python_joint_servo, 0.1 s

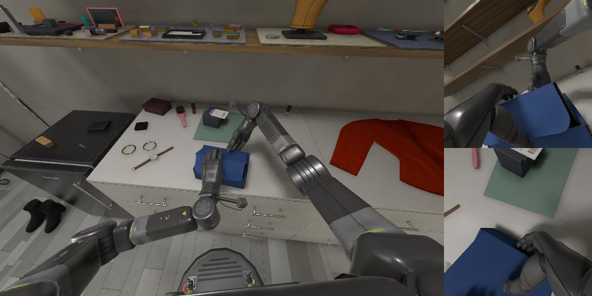R joints 58 11 -34 52 59 -96 49, 550 -77 883, -58 58 -57, 66 -8 -75, 78, tips 15 0 124, 21 92 126, 4 95 125, -12 94 122, -28 95 107. L joints 34 21 -78 115 -43 -76 88, 441 -31 909, 69 -22 -69, -71 -2 -70, 96, tips 15 12 123, 21 -105 124, 4 -106 125, -12 -107 121, -28 -105 102. Torso joints 315. Base. Head -5 46. Camera 85 -7 1405, 67 -6 -74, -8 -100 0
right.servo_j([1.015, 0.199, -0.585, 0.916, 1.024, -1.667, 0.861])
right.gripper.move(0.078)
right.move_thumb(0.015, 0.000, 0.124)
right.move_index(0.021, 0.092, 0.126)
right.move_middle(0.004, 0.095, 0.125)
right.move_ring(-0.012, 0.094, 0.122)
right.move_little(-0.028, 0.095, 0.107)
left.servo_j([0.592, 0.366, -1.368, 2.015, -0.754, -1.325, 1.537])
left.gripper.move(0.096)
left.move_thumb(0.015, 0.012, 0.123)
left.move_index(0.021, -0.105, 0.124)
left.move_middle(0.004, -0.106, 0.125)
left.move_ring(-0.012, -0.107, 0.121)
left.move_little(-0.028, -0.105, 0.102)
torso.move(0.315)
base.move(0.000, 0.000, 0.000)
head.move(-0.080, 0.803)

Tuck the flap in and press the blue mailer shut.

right.servo_j([1.065, 0.167, -0.586, 0.792, 1.040, -1.696, 0.834])
right.gripper.move(0.075)
right.move_middle(0.004, 0.089, 0.125)
right.move_ring(-0.013, 0.091, 0.122)
left.servo_j([0.632, 0.343, -1.310, 2.033, -0.618, -1.349, 1.464])
left.gripper.move(0.087)
left.move_thumb(0.016, 0.008, 0.124)
left.move_index(0.022, -0.106, 0.125)
left.move_ring(-0.012, -0.106, 0.122)
left.move_little(-0.028, -0.104, 0.102)
